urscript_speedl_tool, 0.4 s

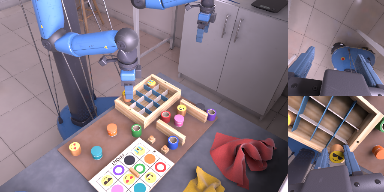R -55 642 697, 0 100 0, 2 0 -100, 35. L 287 635 1106, 0 100 0, -43 0 -90, 94. Base. Camera 1490, 0 69 72, 100 0 0

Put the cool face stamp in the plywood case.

speedl(in_tool([0.000, 0.001, 0.082, 0.00, 0.00, 0.02]), a=5) # right
rq_move(168) # right
speedl(in_tool([0.000, 0.000, 0.000, 0.00, 0.00, 0.00]), a=5) # left
rq_move(0) # left
set_base([0.000, 0.000, 0.000])
